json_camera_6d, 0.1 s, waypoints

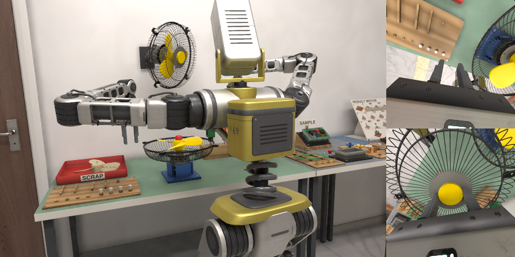R 210 -63 1255, 4 99 16, -95 -1 32, 54. L -247 47 1073, 5 99 16, 90 -11 42, 32. Base. Camera 407, -4 -99 -16
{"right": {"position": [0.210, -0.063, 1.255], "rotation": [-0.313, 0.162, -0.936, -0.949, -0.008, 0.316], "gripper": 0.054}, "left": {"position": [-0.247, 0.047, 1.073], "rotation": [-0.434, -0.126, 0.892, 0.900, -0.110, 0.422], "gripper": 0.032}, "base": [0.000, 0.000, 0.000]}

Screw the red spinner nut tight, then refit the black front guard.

{"right": {"position": [0.137, -0.065, 1.239], "rotation": [-0.315, 0.163, -0.935, -0.948, -0.013, 0.317], "gripper": 0.044}, "left": {"position": [-0.293, 0.099, 1.047], "rotation": [-0.450, -0.121, 0.885, 0.892, -0.104, 0.439], "gripper": 0.030}, "base": [0.000, 0.000, 0.001]}
